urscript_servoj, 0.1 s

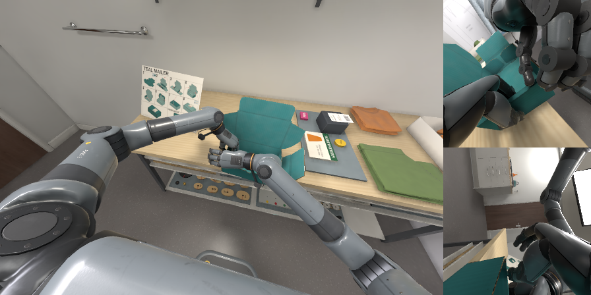R joints 22 28 -45 112 75 -35 -86, 491 121 898, 56 58 -58, -46 81 37, 45, tips 14 18 123, 26 79 125, 6 79 124, -15 79 121. L joints 55 47 -61 87 100 -62 -57, 571 95 836, 0 4 -100, 8 100 4, 7, tips 16 -35 123, 24 -58 125, 6 -59 123, -14 -59 121. Torso joints 656. Base. Camera 123 18 1408, 64 16 -76, 24 -97 0
servoj([0.3819, 0.4956, -0.7891, 1.9604, 1.3011, -0.6130, -1.5058]) # right
rq_move(136) # right
set_thumb([0.014, 0.018, 0.123]) # right
set_index([0.026, 0.079, 0.125]) # right
set_middle([0.006, 0.079, 0.124]) # right
set_ring([-0.015, 0.079, 0.121]) # right
servoj([0.9554, 0.8289, -1.0722, 1.5135, 1.7443, -1.0744, -0.9862]) # left
rq_move(237) # left
set_thumb([0.016, -0.035, 0.123]) # left
set_index([0.024, -0.058, 0.125]) # left
set_middle([0.006, -0.059, 0.123]) # left
set_ring([-0.014, -0.059, 0.121]) # left
set_torso([0.656])
set_base([0.000, 0.000, 0.0000])

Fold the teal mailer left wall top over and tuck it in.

servoj([0.3832, 0.4888, -0.7910, 1.9227, 1.3463, -0.6170, -1.5332]) # right
rq_move(93) # right
set_thumb([0.030, 0.002, 0.124]) # right
set_ring([-0.016, 0.079, 0.121]) # right
servoj([0.9581, 0.8243, -1.0717, 1.5023, 1.7478, -1.0797, -0.9908]) # left
rq_move(230) # left
set_thumb([0.016, -0.034, 0.123]) # left
set_index([0.024, -0.060, 0.125]) # left
set_middle([0.006, -0.062, 0.123]) # left
set_ring([-0.014, -0.062, 0.121]) # left
set_torso([0.655])
set_base([0.000, 0.000, -0.0001])
